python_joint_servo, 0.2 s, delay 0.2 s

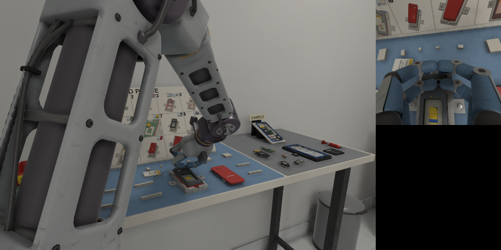R joints 4 17 111 61 44 -2, 902 110 39, 40 58 -71, 73 -67 -14, 0, tips 18 -8 130, 18 5 130, -18 10 131, -18 -11 131. Torso joints 198. Base. Camera 279 -164 323, 90 37 -23, 38 -92 0
arm.servo_j([0.073, 0.304, 1.941, 1.070, 0.766, -0.034])
arm.gripper.move(0.000)
arm.move_thumb(0.018, -0.008, 0.130)
arm.move_index(0.018, 0.005, 0.130)
arm.move_middle(-0.018, 0.010, 0.131)
arm.move_ring(-0.018, -0.011, 0.131)
torso.move(0.198)
base.move(0.000, 0.000, 0.000)

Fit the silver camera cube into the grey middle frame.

arm.servo_j([0.053, 0.298, 1.929, 0.978, 0.731, 0.039])
arm.move_thumb(0.018, -0.007, 0.129)
arm.move_index(0.018, 0.003, 0.129)
arm.move_middle(-0.018, 0.005, 0.129)
arm.move_ring(-0.018, -0.006, 0.129)
